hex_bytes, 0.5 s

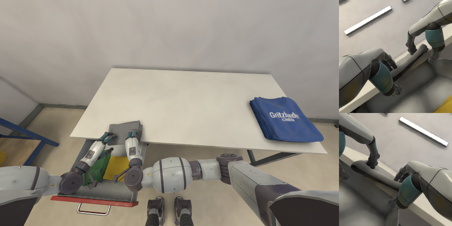R -220 685 271, -12 77 63, -15 -64 75, 65, tips 21 15 153, 30 101 154, 6 101 154. L -360 689 252, 20 76 62, -23 65 -72, 65, tips 21 -16 153, 30 -100 155, 6 -101 155. Base. Head 0 55. Camera 1489, 0 82 57, 100 0 0

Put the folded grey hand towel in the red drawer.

80080080080080080076380080080080180580D7FF7F08017CE77386F80080080079B8008008008008008008008047F1800800800800800
